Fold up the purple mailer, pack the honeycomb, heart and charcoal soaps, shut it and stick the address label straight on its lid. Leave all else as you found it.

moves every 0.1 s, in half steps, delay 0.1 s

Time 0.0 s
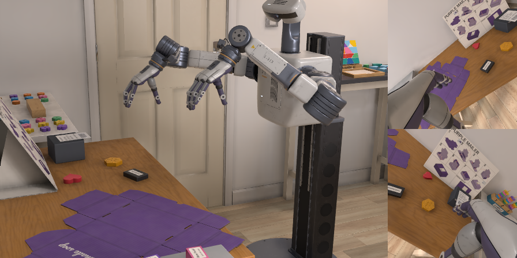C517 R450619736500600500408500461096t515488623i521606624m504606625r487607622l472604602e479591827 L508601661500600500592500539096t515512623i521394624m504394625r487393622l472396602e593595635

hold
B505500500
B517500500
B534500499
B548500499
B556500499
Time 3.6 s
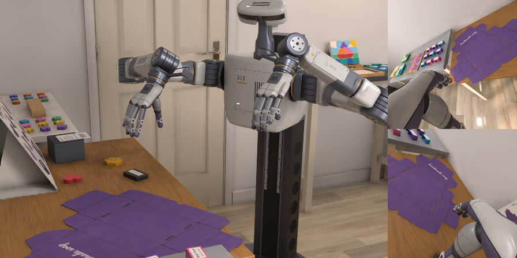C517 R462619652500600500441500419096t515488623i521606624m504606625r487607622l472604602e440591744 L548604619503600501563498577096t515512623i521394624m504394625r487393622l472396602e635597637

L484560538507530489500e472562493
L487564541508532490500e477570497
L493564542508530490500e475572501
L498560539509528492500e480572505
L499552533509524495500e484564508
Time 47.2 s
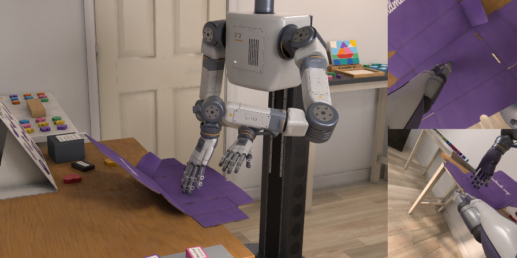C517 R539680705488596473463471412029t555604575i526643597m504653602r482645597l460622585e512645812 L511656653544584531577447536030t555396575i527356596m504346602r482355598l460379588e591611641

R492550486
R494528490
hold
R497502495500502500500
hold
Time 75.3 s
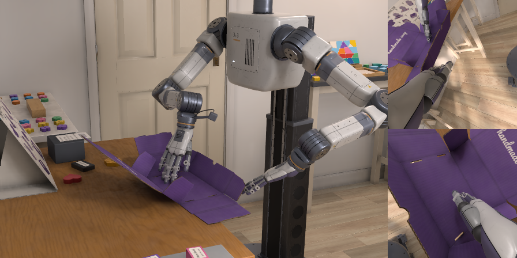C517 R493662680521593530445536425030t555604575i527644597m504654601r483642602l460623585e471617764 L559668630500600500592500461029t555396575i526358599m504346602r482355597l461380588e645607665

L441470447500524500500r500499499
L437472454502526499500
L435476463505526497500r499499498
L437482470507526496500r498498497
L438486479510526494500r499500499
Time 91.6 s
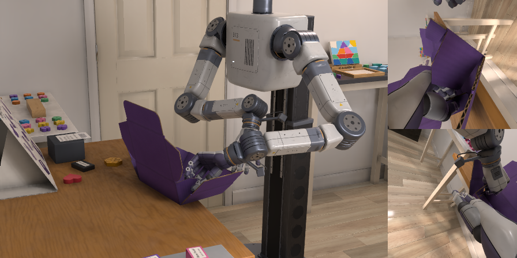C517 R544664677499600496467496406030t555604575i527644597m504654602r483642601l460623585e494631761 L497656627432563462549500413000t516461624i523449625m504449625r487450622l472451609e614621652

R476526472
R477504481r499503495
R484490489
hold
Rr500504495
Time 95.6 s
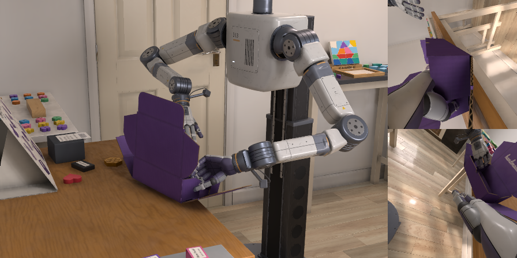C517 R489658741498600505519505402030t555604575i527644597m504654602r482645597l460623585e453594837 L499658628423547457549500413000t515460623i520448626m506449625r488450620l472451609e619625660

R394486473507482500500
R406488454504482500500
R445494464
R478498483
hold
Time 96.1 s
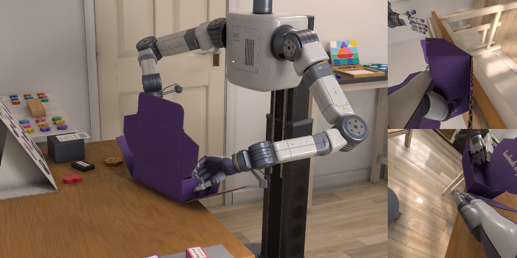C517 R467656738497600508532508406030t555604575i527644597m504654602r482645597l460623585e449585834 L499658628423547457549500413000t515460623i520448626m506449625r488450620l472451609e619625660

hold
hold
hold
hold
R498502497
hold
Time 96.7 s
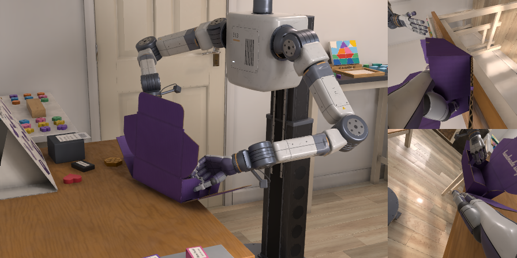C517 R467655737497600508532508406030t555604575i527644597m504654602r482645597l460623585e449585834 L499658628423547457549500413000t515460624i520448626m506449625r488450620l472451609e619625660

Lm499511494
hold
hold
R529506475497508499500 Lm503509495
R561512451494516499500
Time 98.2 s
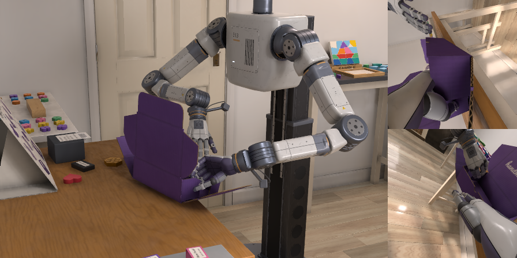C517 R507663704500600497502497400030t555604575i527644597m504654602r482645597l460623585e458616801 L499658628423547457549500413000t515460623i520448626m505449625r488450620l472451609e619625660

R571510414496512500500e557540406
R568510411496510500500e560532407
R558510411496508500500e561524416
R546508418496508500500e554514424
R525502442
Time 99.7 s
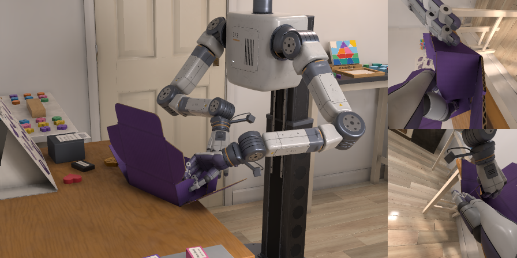C517 R522664675499600493491493401030t555604575i527644597m504654602r482644598l460623585e476625771 L494657625436562455559501419000t515460623i520448625m503449625r488449622l472451609e614621653

R485500495 L479500496497478499500
R488502496 L486502497499486498500t503472486m500512493r501504498
Rr500501499
Rr499501499 L499502498
Rr499501499 Lm503509494
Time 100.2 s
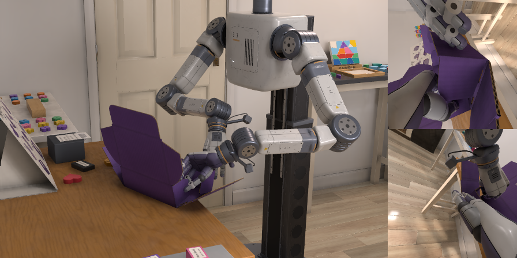C517 R519664675499600493491493401030t555604575i527644597m504654602r483645598l460623585e475624771 L491657625443562446568500427000t514460623i520448625m502449625r488449622l472451609e612623654

hold
hold
Lm502511494r500503499
R501498502 L502500503
hold
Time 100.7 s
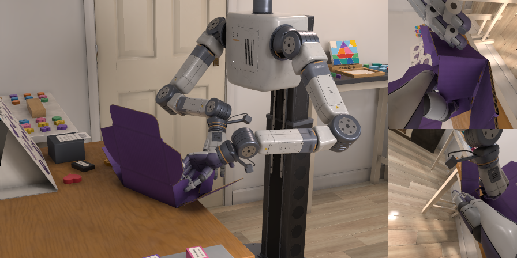C517 R519664674499600493491493401030t555604575i527644597m504654602r482645598l460623585e475624771 L491657624443562446568500427000t515460623i520448625m505449625r488449622l472451609e612623654

Lm500513492r500504498
hold
Lm501512493r501504498
L500498500m503509495
R496498498500498500500 L500498500499498503500
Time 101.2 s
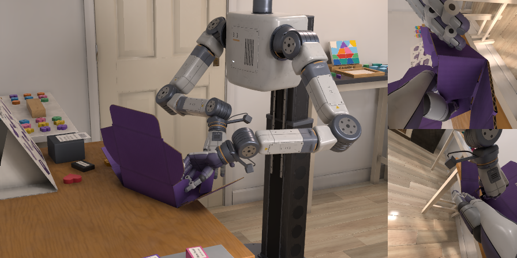C517 R519664675499600493491493401030t555604575i527644597m504654602r482645598l460623585e475624771 L491657625443562446568500427000t514460623i520448625m501449624r487450622l472451609e612623654

R488496496500494500500r500502498 L500498500498496504500
R480496494500492500500 L501500502498496504500
R477496493500490500500 L499500503498496504500
R482496494500492500500r499502497 L499500503498496504500
R489498497r498502497
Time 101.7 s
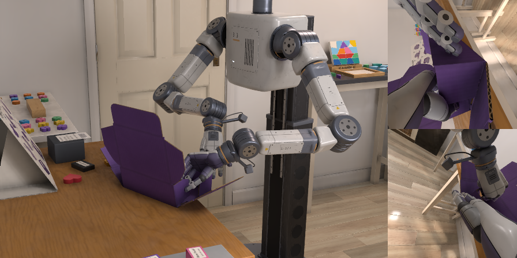C517 R516663674499600493497493400030t555604575i527644597m504654602r483645598l460623585e472623772 L491657625443560444570500429000t514460623i520448625m502449625r488450622l472451609e612624655

L502502503498498504500m503510494
Rr498502498 L505504504494500506500
R499500498 L507506507492500510500m501511493
Rr497502497 L505508509490500511500t502472487m499513492
L505508509488500512500
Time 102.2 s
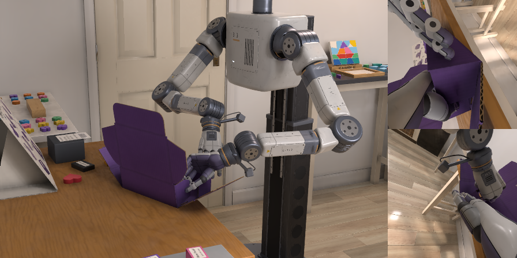C517 R515663673499600493498493400030t555604575i527644597m504654602r483644599l460623585e471622772 L492657625441554441571500429000t515460623i520448625m503449624r488449622l472451609e614625657

Rr497502496 L505508509488500512500m502510494
L504506507492500510500m500512493
L503506505
R503498505
R513498513r497505492 L501506502498500501500
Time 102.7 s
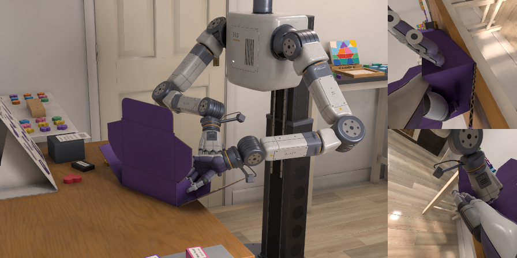C517 R515663674499600493498493400030t555604575i527644597m504654602r483642602l460623585e471622772 L493658626438547437571500430000t515460624i520448625m506449624r488450622l472451609e617625659

R521500522r497505492
R526502526r500504494
R504500537502496499500r502502497e483498527
R467498558503488501500e454480554
R431496575504482500500r501501498e433464579 Lm499513492r500503499
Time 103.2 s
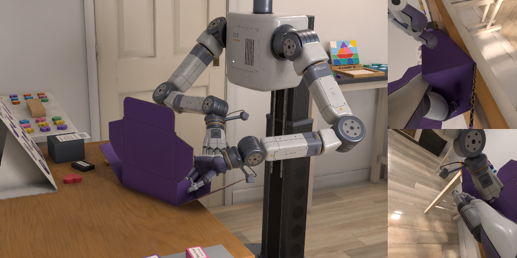C517 R518663680500600493499493400030t555604575i527644597m504654602r482644599l460623585e471623775 L493658626438546437571500430000t515460624i520448625m506449624r488450621l472451609e617625660

R416496582506480501500e431454590
R412494578506480501500e435446589
R413494572506482501500e440438586 Lm501510494
R410494567506482501500
R407494566506480501500
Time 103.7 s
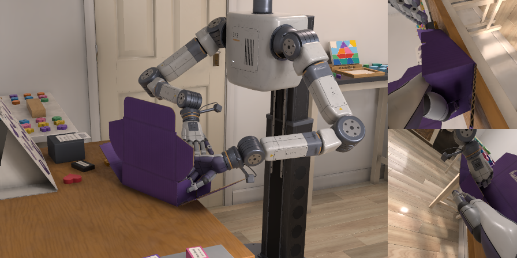C517 R498662699499600497515497401030t555604575i527644597m504654602r483643600l460623585e455612795 L493658626438546437571500430000t515460624i520448625m503449624r487450622l472451609e617625660

R405494568506480501500
R407494566504482500500
R404494566506482501500
R407496562506480501500
R406496560506480501500
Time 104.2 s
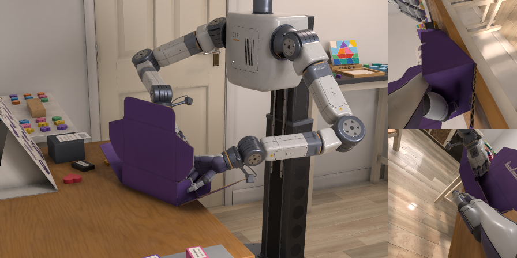C517 R475660716498600500531501405030t555604575i527644597m504654602r483643600l460623585e447596814 L493658626438546437571500430000t515460624i520448625m503449624r487450622l472451609e617625660

R405494559506480501500
R402492555506480501500
R399492553506480501500
R399492534506480501500
R399490503506480501500
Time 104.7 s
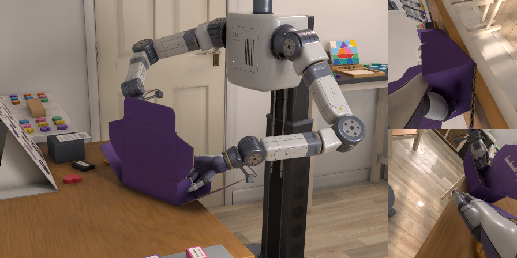C517 R451658729496600504547505412030t555604575i527644597m504654602r483643600l460623585e446586825 L493658626438546437571500430000t515460624i520448625m503449624r487450622l472451609e617625660

R399490466506480501500
R407496437506480501500e480504399
R431500437506484501500e485502403 Lr501504498
R465500463
hold
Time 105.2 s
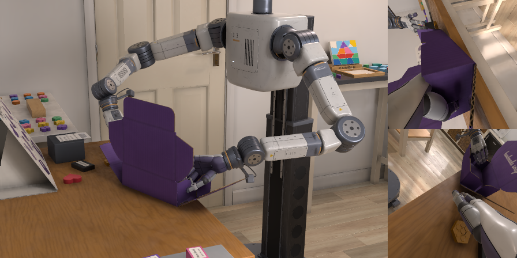C517 R430657720495600507560508420030t555604575i527644597m504654602r483643600l460623585e443587809 L493658626438546437571500430000t515460624i520448625m503449624r488450622l472451609e617626660

R498500501
hold
R499502498
hold
hold
hold
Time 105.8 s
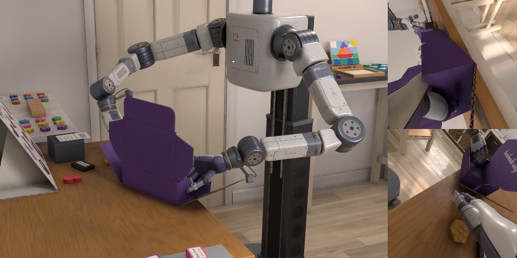C517 R430657720495600507560509420030t555604575i527644597m504654602r483643600l460623585e443587807 L493658626438546437571500430000t515460624i520448625m503449624r488450621l472451609e617626660

R499502498
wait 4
L500504500
Re499504503 Le500510500
Re499510506 Le501518502
R498498501e497514507 Le502528499
Re495516508 L500502500e502530499
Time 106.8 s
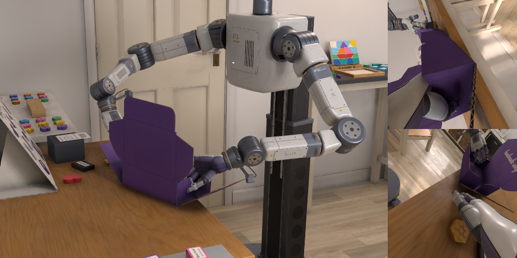C517 R430657720495600507560509420030t555604575i527644597m504654602r483643600l460623585e443588807 L493658626438546437571500430000t515460624i520448625m503449624r488450621l472451609e617627660

Re495520508 Le501536497
Re495524508 Le501540497
Re495524508 Le500542496
Re497524507 Le500540496
Re496524505 Le499540494
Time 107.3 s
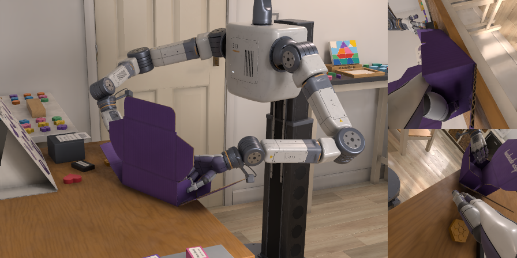C517 R430657720495600507560509420030t555604575i527644597m504654602r483643600l460623585e442593809 L493658626438546437571500430000t515460624i520448625m503449624r488450621l472451609e617636659

Re496524505 Le499538494
R502502499e498524504 L500504500e498536492
Re498520504 Le499530494
R500502500e499516503 Le497524495
Re498510501
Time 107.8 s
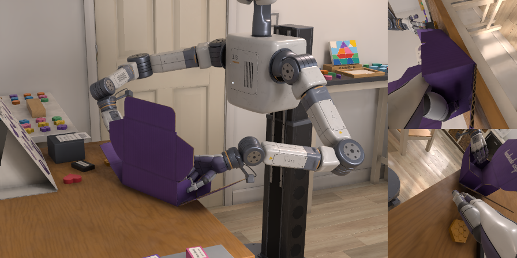C517 R430657720495600507560509420030t555604575i527644597m504654602r483643600l460623585e441598810 L493658626438546437571500430000t514460624i520448625m503449624r488450621l472451609e617645657

L500506500
hold
hold
R495476484
R493452469500498500500
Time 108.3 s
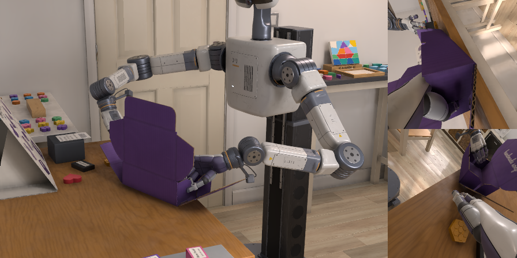C517 R430657720495600507560509420030t555604575i527644597m504654602r483643600l460623585e441600810 L493658626438546437571500430000t514460624i520448625m503449624r488450621l472451609e617647657

R498438452498486501500
R510446444500472500500
R521452438500468500500
R531456436500472500500
R547464438500482500500
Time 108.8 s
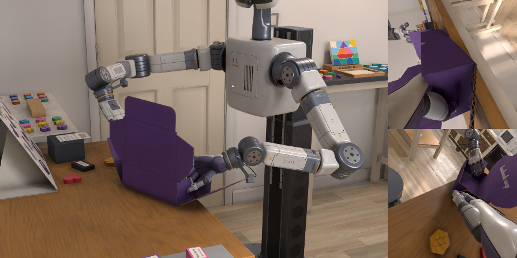C517 R431644708494600506572509431030t555604575i527644597m504653602r483643600l460623585e440596797 L493658626438546437571500430000t514460624i520448625m503449624r488450621l472451609e617647657

R557472439499492498500e505484450
R549490446496498493500
R533504451490500487500
R519518455486502485500
R512522455486502485500 L497504499
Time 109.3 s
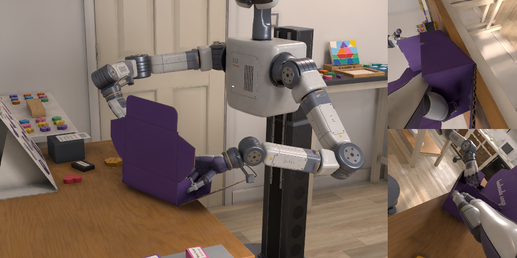C517 R442640694498600501576502435029t555604575i527644597m505653603r483643600l460623585e441594785 L493658626438546437571500430000t515460624i520448625m503450624r488451621l472451609e617647657

R512526455487500487500m499501498
R512528455489500486500
R513534457490500487500m498502497
R511538460491500489500m498501499
R513544464491500489500
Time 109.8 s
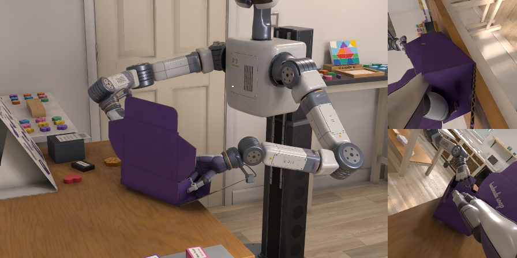C517 R446646684511599491575486436030t555604575i527644597m505653601r483643600l460623585e444602778 L493658626438546437571500430000t515460624i520448625m503450624r488451621l472451609e616647657

R513548468491500489500e515530479 Lm502509495r500502499
R513554471492502491500
R510550475492502491500m497500500
R508534483r499502497 Lt501472486m499511493
hold
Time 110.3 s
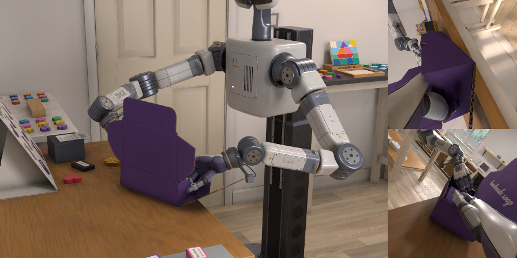C517 R449657677520596483573474437030t555604575i527644597m503654601r483644599l460623585e448610773 L493658626438546436572500430000t515460624i520448625m506449624r487451621l472451609e616648657

R501504497501500502500m501500501
R500502500r499501497
Rm502499501r499501497
Rr499501496
hold
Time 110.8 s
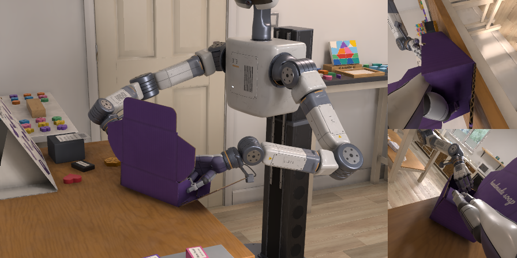C517 R449658676520596483573473437030t555604575i527644597m504653602r483644599l460623585e448612772 L493658626438546437572500430000t515460624i520448625m505449624r487451621l472451609e616648657

Rt504498501i500498502r499500500
Rt519481511i498490510m500493507r500498504
Rt521453530i497482517m499483515r502491510l502497504
Rt499426543i496473521m499469520r504477518l505495507
Rt456411539i496472518m499466516r504475517l508489512
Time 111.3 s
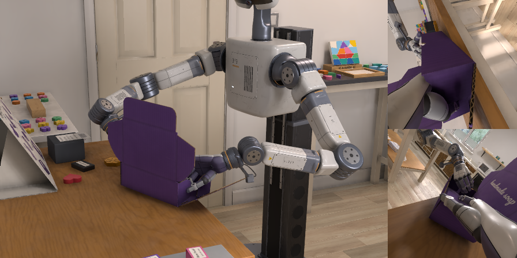C517 R449658676520596483573474437049t577573594i525633608m504642612r483639604l461621587e448612772 L493658626438546437572500430000t515460624i520448625m505449624r487451621l472451609e616648657

Rt442431520i497480511m500473509r503480512l509487511
Rt460460503i498482508m500479506r502483507l506491507
Rt484482497i498486506m500482504
R494502501t491493498i498487505m500485503r500492502l501497502
Rm500488501r500496501l501497502
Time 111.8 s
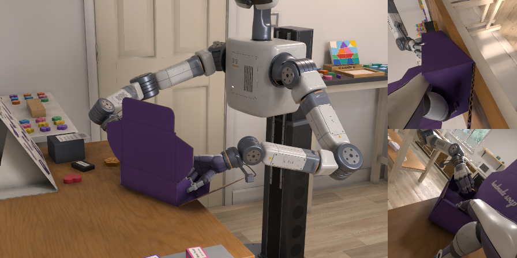C517 R450658676520597483573474437096t521489624i522608623m504608625r488609621l471607600e449612772 L492658626438547437572500430000t515460624i520448625m505449624r487450621l472451609e616648657

Ri499491503r500499501l501497502
Rt499500500l501497502
Ri499493502
R489504497500498500500t500503501i499496501m500498500r500493500l500495503
R485502483501494502500t500511503i500494502m500497500
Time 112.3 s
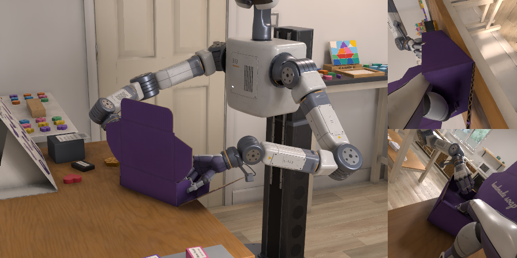C517 R450657676520597483574474438096t515488623i521604625m504603626r487606622l472603603e449612771 L492658626439547436572500431000t515460624i520448625m505449624r487450622l472451609e616648657

R485502476502492503500t500519504i500490503m500495501
R492500479503496505500t501529503i499485503m500492500r500497500
R499500484505498504500t501521502i499488503m500494501r500497500
R502498487505500504500t501519500i499487502m500495500r500496500
R503498486t500504500i499494501m500499500 L500506500
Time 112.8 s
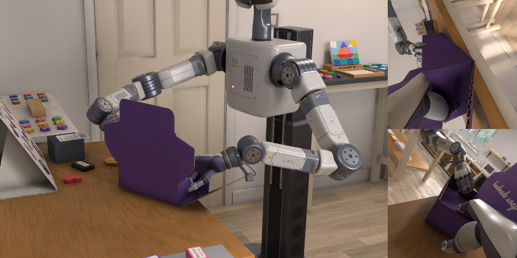C517 R449657672518597486577477441062t516518628i522594628m504596626r488598622l472599605e451609764 L493658626439547436572500431000t515460624i520448625m505449624r487451621l472451609e616648657

R505498485502500503500t500506499i499492501m500499500
R505498485503500505500t500497500i499497500m500501500r500503500 Lt501473487m500510494r501504498
R505498485503500505500t500503500i499494501m500499500
R506500487503500505500t499481497i500501497m500494499r500493500l500494503 L499506498498504501500
R505502490505500504500i500502496 Lm501508496
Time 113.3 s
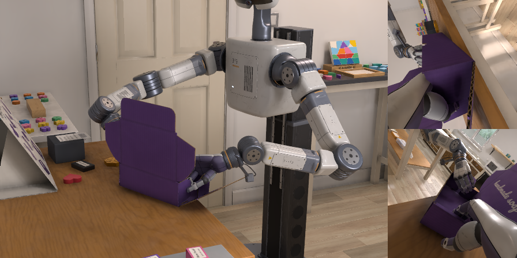C517 R451656669515598488578481440054t516522627i521589628m504594626r488599622l472599605e453607760 L493658626439547436572500431000t515460624i520448625m503449624r488451621l472451609e616648657

R505504490505500504500t499486497i500513497r500491500l501494503
R505506492504500507500t500497499m499500500l501496501
R506510494504498507500t500505500i499494500m500498500r500496500l501495501
R506510494506498506500r500499500
R506510494506498506500m500497500
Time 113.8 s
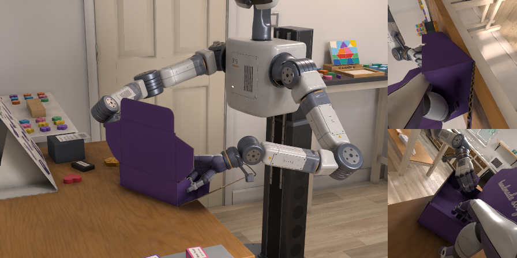C517 R452657667510599492579487441067t515509624i521593626m504590625r488588622l474586610e454606758 L492658626438547437572500430000t514460624i520448625m502449624r488451621l472451609e616648657

R506510494506500506500t500504500i500495500m500495500r500499500l499500499
R506510494504500507500t500504500i500495500m500495500l499499499
R506510494504500507500t500504500i500495500m500495500l499499499
R506510494504500507500t500504500i500496500m500496500l499499498
R506514494506498506500t500505499i500496500m500496500l499500498
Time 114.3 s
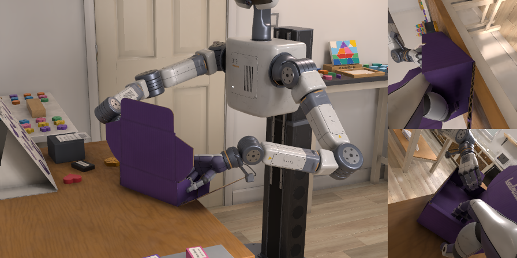C517 R453659666505600496580493440054t515515625i520584625m504584625r488587622l474580611e455606756 L492658626438547437571500430000t514460624i520448625m502449624r487451621l472451609e616648657

R506518494505498504500t500505499i500496500m500496500l499498498
R504520495503500505500t500504500i500496500m500495500l499498499
R502518496503500505500t500503500i500496500m500495500l500497500
R502516496t500503500i500496500m500496500l500497500
R501512497504498502500t500504500i500496500m500496500l500497500
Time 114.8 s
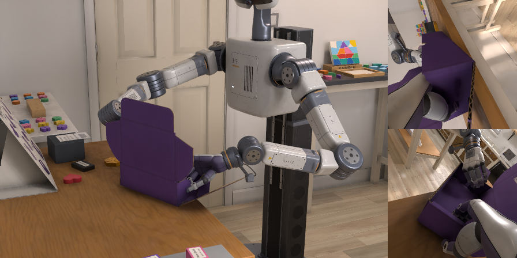C517 R454663665501600499581499441042t515521624i520579625m504578625r488587622l473577609e457606753 L492658626438547437571500430000t514460624i520448625m502449624r487451621l472451609e616648657

R497508499t500505499i500495499m500496500r500499500l500497500
R495506503t500506499i500495499m500496500l500497500
R493506504t500507499i500495500m500495500
R491506505t500508499i500495500m500494500r500499500
R491506505t501509498i500494499m500494499l500498500
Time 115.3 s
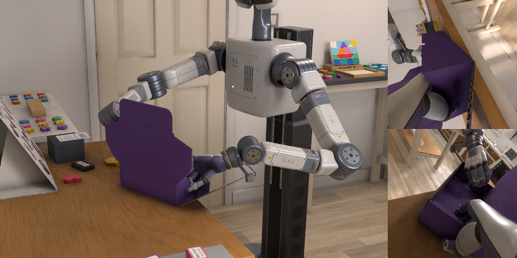C517 R454664665500600500581499442035t515525624i520575625m504575625r488586622l473573609e458606752 L492658626438547437571500430000t514460624i520448625m502449625r487450622l472451609e616648656

R493506504501500502500t501510498i500492499m500493500r500498500
R495506503t501510498i500492499m500493500l500497500
Rt500510498i500492499r500498500
Rt500512497i500492499m500493499r500498500l500497500
R497506502502498499500t501514496i500491498m500493499r500498500
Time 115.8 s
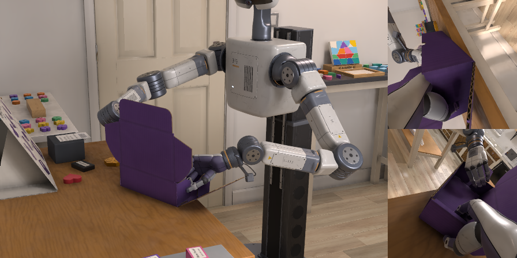C517 R453664666500600499581499442026t516529623i521571625m504571625r488583622l472570609e457606753 L492658626438547437571500430000t514460624i520448625m502449625r487450622l472451609e616648656

Rt501515496i500490498r500497500l500498500e501492497
Rt501516495i500489498m500493499l500498500
Rt501517494m500492498r500497499
Rt501519494i500488497r500497499 Lm502509495
hold
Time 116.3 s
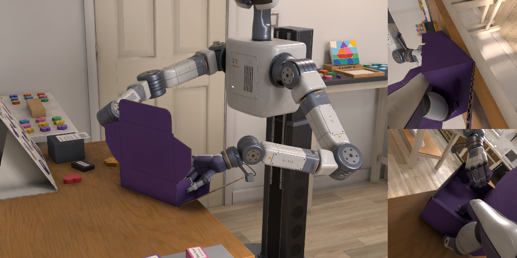C517 R453664666501600499582499443025t516530623i521570625m504569625r488579621l472567609e457605753 L492658626439548437571500430000t514460624i520448625m502449625r487450622l472451609e616648656

Rt501520493i500487497m501491498r500497500l500499500
Rt501522493i500486497
R497504499t502523492m501491498r500497500
Rt502524491i499486496m500491498r500497500l500499500
Rt502525490i499485495m500490497r500497500l500498500 Lt501474488
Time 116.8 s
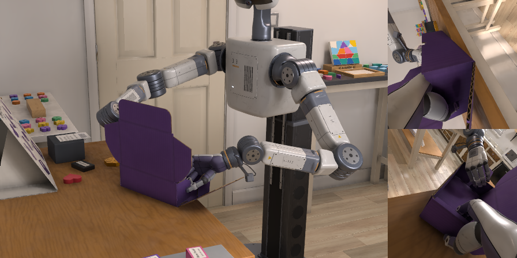C517 R453664666501600499582499443020t516532623i521568625m505567625r488575621l472566609e457605753 L492658626438547437571500430000t514460624i520448625m502449625r487450622l472451609e616648656

hold
Rt502526489i500486496m500491498r500497500
Rt503526488i500487496m500492498r500497500l500499500
Rt503527488i500487496r500497500
Rm500493498r500497500l500499500
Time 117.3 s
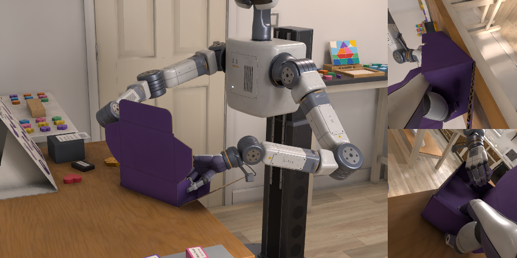C517 R453664666501600500582499443011t515536622i521562624m504562623r488571621l472563609e457605752 L492658626438547437571500430000t514460624i520448625m503449625r487450622l472451609e616648656

hold
Rt503526488i499488496m500494498r500497500l500498500
L500506500
Rm501494499r500497500l500498500
hold
